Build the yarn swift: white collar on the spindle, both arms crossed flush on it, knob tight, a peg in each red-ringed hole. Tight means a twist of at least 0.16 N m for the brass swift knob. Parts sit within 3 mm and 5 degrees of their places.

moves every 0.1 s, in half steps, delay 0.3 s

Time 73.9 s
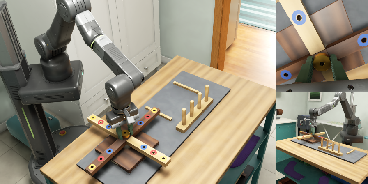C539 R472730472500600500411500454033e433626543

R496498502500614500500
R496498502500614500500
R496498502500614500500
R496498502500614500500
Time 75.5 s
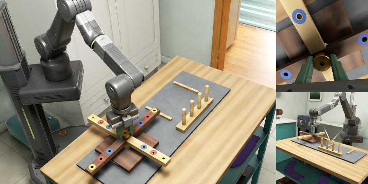C539 R472731472500600500593500538033e433626543

R496498502500614500500
R496498502499614498500
R496498502499614498500
R496498502499614498500
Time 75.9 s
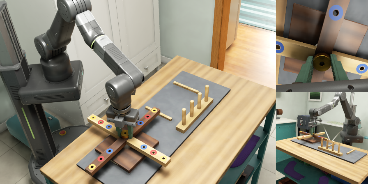C539 R472731472500600500590500456033e433626543

R496498502499614498500
R496498502500614500500
R496498502500614500500
R496498502500606500500
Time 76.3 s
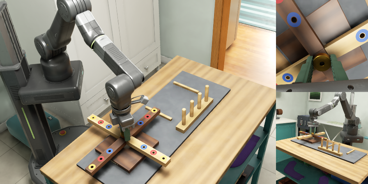C539 R472731472500600500528500404033e433626543

R496498502500566500500
R496498502500526500500
hold
hold
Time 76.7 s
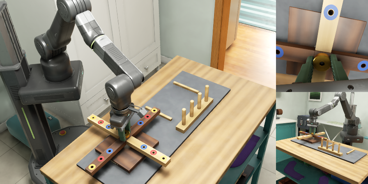C539 R472731472500600500449500414033e433626542

R496498502500498500510
R496498502500498500509
hold
R498498501
R498498501500492500500
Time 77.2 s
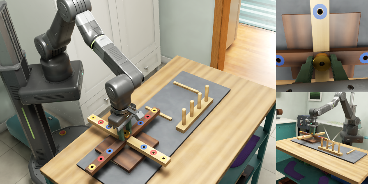C539 R472731472500600500439500420033e433626543

R499498503500454500500
R499498503500414500500
R499498503499394498500
R498498501499390498500
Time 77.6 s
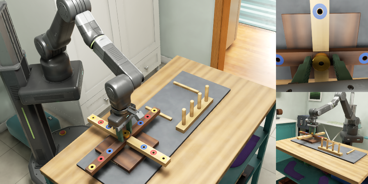C539 R471731471500600500441500419042e433626542

R498498501498390501500
R498498501498390501500
R499498503500390500500
R498498501500390500500
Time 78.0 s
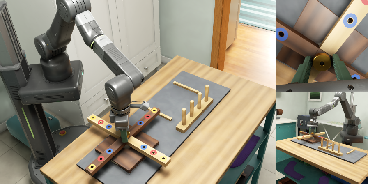C539 R471731471500600500508500400042e432626542

R498498501500390500500
R497498504500390500500
R497498504500388500500
R499498503500388500500
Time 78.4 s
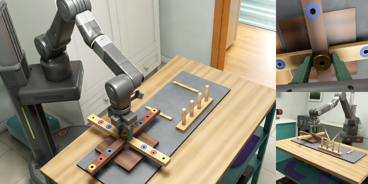C539 R472731471500600500578500437042e433626543

R498498501500390500500
R498498501500398500500
R498498501500434500500
hold
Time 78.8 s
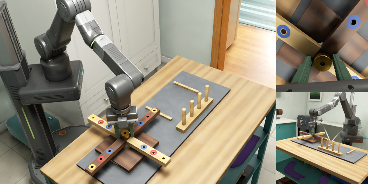C539 R471731472500600500599500514042e433626543

hold
R497498504500500500460
R497498504500500500460
R499498503500500500460
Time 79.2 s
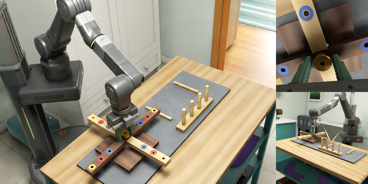C539 R472731471500600500581500559042e433626542

hold
R498498501500500500466
hold
R498498501500508500500
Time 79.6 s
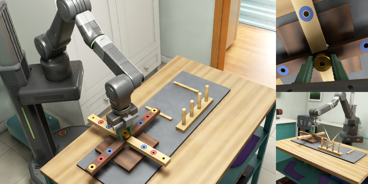C539 R472731472500600500581500559033e433626542

R498498501500540500500
R498498501500576500500
R498498501500594500500
R498498501500598500500
R498498501500598500500
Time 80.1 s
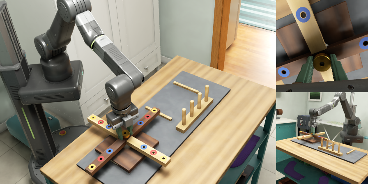C539 R472731472500600500587500549032e433626542

R498498501500598500500
R496498502500598500500
R496498502500598500500
R496498502500600500500
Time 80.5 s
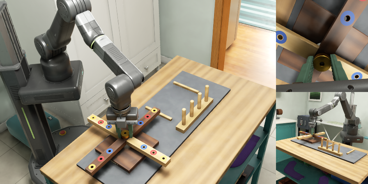C539 R472731472500600500598500481032e433626542

R496498502500600500500
R496498502500598500500
R496498502500600500500
R498498501500602500500
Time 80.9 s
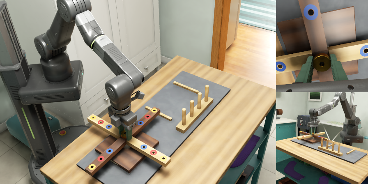C539 R472731472500600500561500421032e433626543

R498498501500594500500
R498498501499560498500
R498498501500526500500
R498498501500508500500
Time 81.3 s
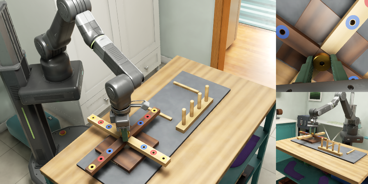C539 R471731472500600500494500400033e433626542

hold
R498498501500502500513
hold
hold
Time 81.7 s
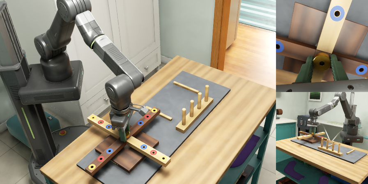C539 R471731472500600500469500405033e433626542

hold
hold
hold
hold
hold
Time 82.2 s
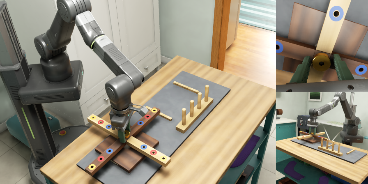C539 R471731471500600500468500405046e433626542

hold
hold
hold
R497498504
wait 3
R501478502499500498500
R507456505498498496492
R531444516496496488500
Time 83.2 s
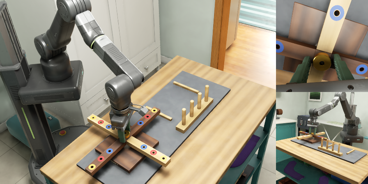C539 R471731472500600500468500405046e433626543

R559448528493492477500
R585466539491490469500
R600486545490488463500
R607498546489486461500
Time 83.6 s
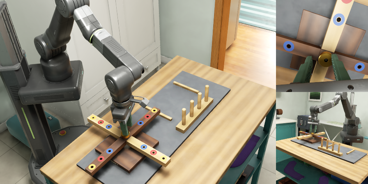C539 R476722473506600498470500405038e431623546

R607496546491486460500
R606496549492486459500
R606496549492488459500
R602496549493488461500
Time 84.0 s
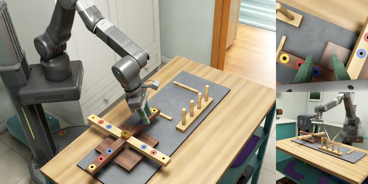C539 R498720483532594493479500402038e432618553

R594494546495488464500
R571494533496490471500
R548496523498494479500
R522498511501496488500
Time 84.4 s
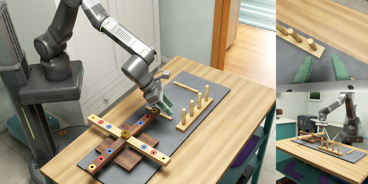C539 R520719493558581492488500401038e436618557

R505498506
hold
hold
R505512502
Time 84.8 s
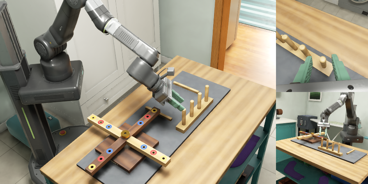C539 R529719497568573494492500400038e438620557

R513528500
R515540499
R511540499
R505534502
R501526502
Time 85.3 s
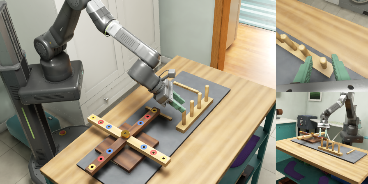C539 R531722497568573495492500400038e440622556

R499512503
hold
hold
R496498502500500500462
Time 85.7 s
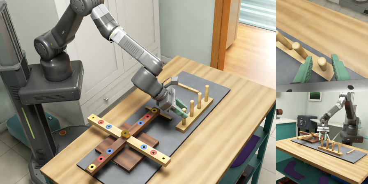C539 R532730496568573495492500400038e444626554

hold
hold
hold
hold
hold
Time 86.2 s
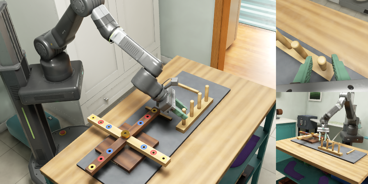C539 R532730496568573495492500400030e444627553

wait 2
R499480503
R499462503
R498448501
R494442501
R481432503
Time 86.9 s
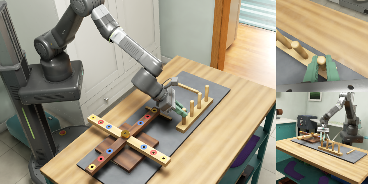C539 R532729496568573495492500400014e443626554

R462424504
R434436503
R411458503
R400478502500500500500
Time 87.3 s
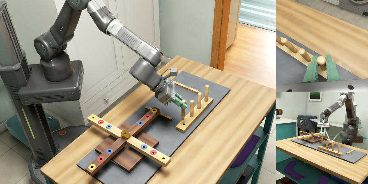C539 R531717496568573495492500400014e439620557

R398490503
R401500504
R410506504
R438514503
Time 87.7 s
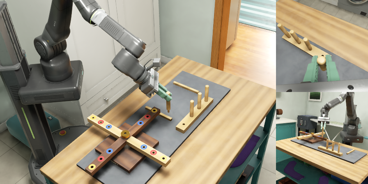C539 R514707497568573494492500400014e426611561

R470522502
R490518503
hold
hold
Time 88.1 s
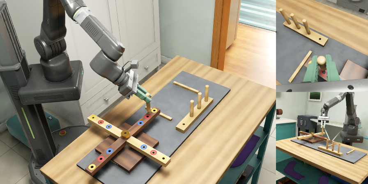C539 R496709497568573494492500400014e417606562

hold
R501500502500500500509
R502502504
R502504504
hold
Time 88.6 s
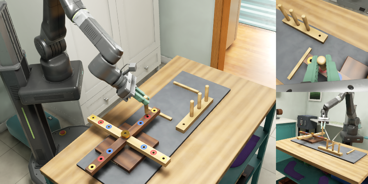C539 R495711497568573495492500400014e417606561

R499504503500500500509
R499504503
R498506501
R498508501
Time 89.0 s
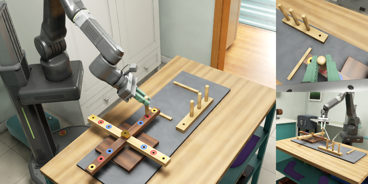C539 R496712497568573495492500400015e418607561

R498512501
R499512503499500498509
R501510502
R500508500
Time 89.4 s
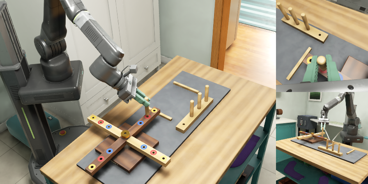C539 R496714497568573495492500400015e418607560

R498504501
R498502501
hold
hold
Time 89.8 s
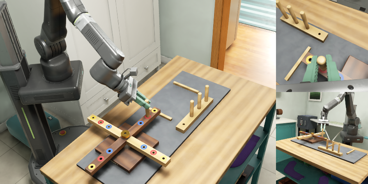C539 R496716497568573494492500400015e419609559

hold
R499498503500500500523
hold
hold
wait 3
